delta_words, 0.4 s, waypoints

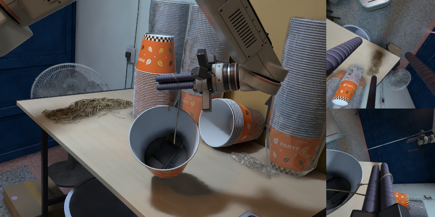R 17 204 817, -93 24 29, -34 -86 -38, 8. L -464 64 1089, 0 100 0, -99 0 14, 116. Camera 502, 3 31 95, 99 -10 0

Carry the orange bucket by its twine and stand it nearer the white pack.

R right 0 close 8 L right 0 tipaway 0
